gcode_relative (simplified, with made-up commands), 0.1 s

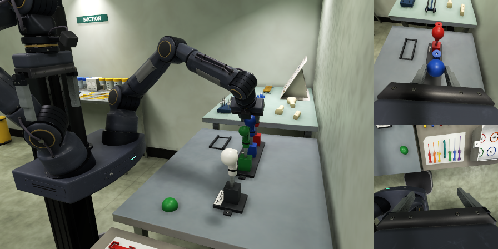R 271 -331 1159, 0 0 -100, 0 -100 0, 110. L 608 239 989, -1 71 -71, 100 1 0, 45. Base. Camera 769 -735 1294, -38 87 -31, 92 39 -4

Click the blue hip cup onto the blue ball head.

T2 G91 G1 X0.0 Y1.2 Z-1.8 A0.0 B0.0 C0.0 S35.9
